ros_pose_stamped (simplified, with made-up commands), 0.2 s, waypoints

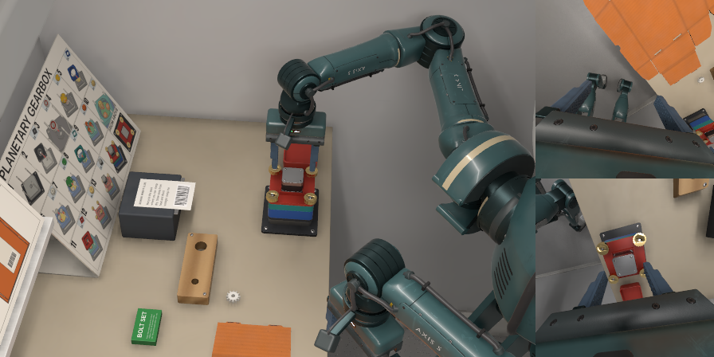R 206 -536 145, 0 0 -100, 80 -61 0, 64. L 410 -73 247, 0 0 -100, 0 -100 0, 110. Base. Camera 877 372 1268, -39 -58 -72, -84 54 2
right_pose: {position: {x: 0.2059, y: -0.5360, z: 0.1455}, orientation: {x: -0.896, y: -0.444, z: -0.001, w: 0.002}}
right_gripper: {position: 0.0637}
left_pose: {position: {x: 0.4097, y: -0.0733, z: 0.2466}, orientation: {x: 1.000, y: 0.000, z: 0.000, w: 0.000}}
left_gripper: {position: 0.1100}
base: {forward: 0.0000, left: 0.0000, turn_left: 0.000}

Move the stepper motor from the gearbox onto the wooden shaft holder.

right_pose: {position: {x: 0.2062, y: -0.5373, z: 0.1195}, orientation: {x: -0.894, y: -0.447, z: 0.003, w: 0.000}}
left_pose: {position: {x: 0.4099, y: -0.0733, z: 0.2465}, orientation: {x: 1.000, y: 0.000, z: 0.000, w: 0.000}}
base: {forward: -0.0002, left: 0.0001, turn_left: 0.000}
